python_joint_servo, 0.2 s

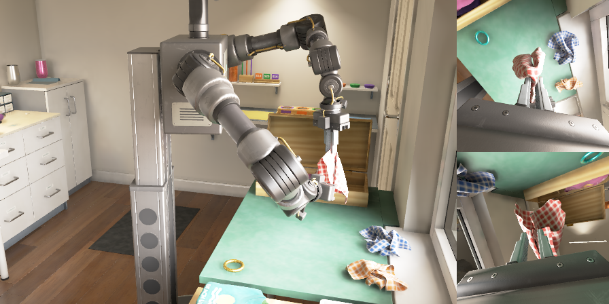R joints 54 49 -112 113 28 -6 50, 469 -106 190, 52 82 -24, -84 54 0, 20. L joints 107 -9 -108 90 -69 12 50, 479 -59 302, 7 -2 -100, 64 -76 6, 11. Torso joints 802. Base. Camera 208 -1473 742, -4 95 -31, 100 4 1
right.servo_j([0.938, 0.860, -1.953, 1.978, 0.488, -0.100, 0.880])
right.gripper.move(0.020)
left.servo_j([1.864, -0.161, -1.888, 1.572, -1.202, 0.214, 0.870])
left.gripper.move(0.011)
torso.move(0.802)
base.move(0.000, 0.000, 0.000)

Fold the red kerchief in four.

right.servo_j([0.994, 0.841, -1.955, 1.907, 0.404, 0.008, 0.943])
left.gripper.move(0.007)
